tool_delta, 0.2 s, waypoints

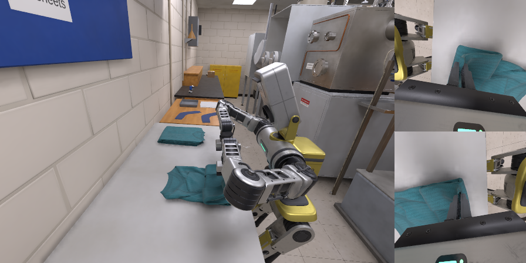R 183 548 854, 10 100 0, 99 -10 -6, 4. L 165 549 642, 9 100 0, -99 9 6, 8. Base. Camera 1501, 2 41 91, 100 -4 0

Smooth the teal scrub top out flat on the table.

R499511519498500499496 L501489519502500500498
